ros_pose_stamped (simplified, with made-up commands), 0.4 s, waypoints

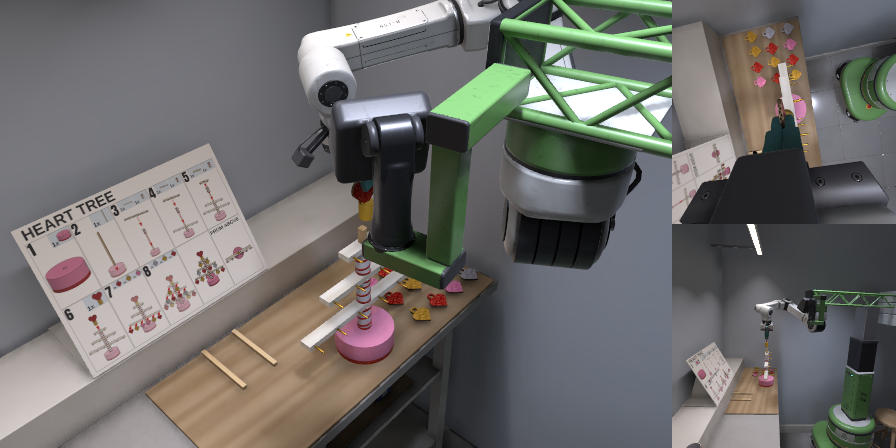R 691 -117 400, -5 -34 -94, -99 15 0, 4. Base. Camera 169 640 962, 50 -64 -58, -81 -59 -4
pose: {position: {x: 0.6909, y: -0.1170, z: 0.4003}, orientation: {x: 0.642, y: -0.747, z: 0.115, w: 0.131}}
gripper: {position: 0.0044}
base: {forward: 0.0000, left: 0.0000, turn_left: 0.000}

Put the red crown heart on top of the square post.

pose: {position: {x: 0.6904, y: -0.1160, z: 0.3969}, orientation: {x: 0.648, y: -0.742, z: 0.116, w: 0.131}}
gripper: {position: 0.0000}
